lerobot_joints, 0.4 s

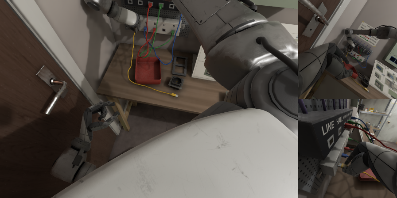R joints 95 35 -112 48 -90 101 -7, 731 -322 966, 31 -35 -88, -74 -67 1, 2, tips 16 37 134, 17 61 136, 7 49 67, -11 47 60. L joints -10 30 -51 132 -4 -8 82, 367 -29 933, 3 -99 -17, -94 3 -34, 12, tips 15 -31 134, 17 -70 135, 7 -47 80, -11 -44 71. Torso joints 716. Base. Head -31 60. Camera 112 -34 1397, 42 -25 -87, -51 -86 0
{"right_j1.pos": 94.6, "right_j2.pos": 34.7, "right_j3.pos": -112.5, "right_j4.pos": 47.6, "right_j5.pos": -90.3, "right_j6.pos": 100.8, "right_j7.pos": -6.9, "right_grip.pos": 2, "right_thumb_x.pos": 16.2, "right_thumb_y.pos": 36.6, "right_thumb_z.pos": 134.4, "right_index_x.pos": 17.2, "right_index_y.pos": 61.0, "right_index_z.pos": 135.7, "right_middle_x.pos": 7.5, "right_middle_y.pos": 48.8, "right_middle_z.pos": 67.0, "right_ring_x.pos": -11.0, "right_ring_y.pos": 47.2, "right_ring_z.pos": 60.3, "left_j1.pos": -9.8, "left_j2.pos": 30.0, "left_j3.pos": -51.0, "left_j4.pos": 131.8, "left_j5.pos": -3.8, "left_j6.pos": -7.7, "left_j7.pos": 82.3, "left_grip.pos": 11, "left_thumb_x.pos": 15.3, "left_thumb_y.pos": -30.5, "left_thumb_z.pos": 133.9, "left_index_x.pos": 16.6, "left_index_y.pos": -70.2, "left_index_z.pos": 135.2, "left_middle_x.pos": 7.2, "left_middle_y.pos": -47.0, "left_middle_z.pos": 79.7, "left_ring_x.pos": -11.1, "left_ring_y.pos": -43.6, "left_ring_z.pos": 71.2, "t1.pos": 715.9, "forward.pos": 0.0, "left.pos": 0.0, "turn_left.pos": 0.0, "pan.pos": -30.9, "tilt.pos": 60.3}

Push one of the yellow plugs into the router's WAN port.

{"right_j1.pos": 94.3, "right_j2.pos": 34.3, "right_j3.pos": -112.6, "right_j4.pos": 45.5, "right_j5.pos": -90.5, "right_j6.pos": 100.5, "right_j7.pos": -8.5, "right_grip.pos": 0, "right_thumb_x.pos": 24.4, "right_thumb_y.pos": 53.4, "right_thumb_z.pos": 129.1, "right_index_x.pos": 20.2, "right_index_y.pos": 43.0, "right_index_z.pos": 128.6, "right_middle_x.pos": 7.1, "right_middle_y.pos": 48.5, "right_middle_z.pos": 67.5, "right_ring_x.pos": -11.0, "right_ring_y.pos": 47.4, "right_ring_z.pos": 59.8, "left_j1.pos": -9.8, "left_j2.pos": 30.0, "left_j3.pos": -51.0, "left_j4.pos": 131.7, "left_j5.pos": -3.7, "left_j6.pos": -7.7, "left_j7.pos": 82.3, "left_grip.pos": 12, "left_thumb_x.pos": 15.5, "left_thumb_y.pos": -30.6, "left_thumb_z.pos": 133.9, "left_index_x.pos": 16.4, "left_index_y.pos": -70.0, "left_index_z.pos": 135.2, "left_middle_x.pos": 7.1, "left_middle_y.pos": -47.2, "left_middle_z.pos": 79.5, "left_ring_x.pos": -11.1, "left_ring_y.pos": -43.6, "left_ring_z.pos": 71.3, "t1.pos": 715.9, "forward.pos": 0.0, "left.pos": 0.0, "turn_left.pos": 0.0, "pan.pos": -30.8, "tilt.pos": 60.3}
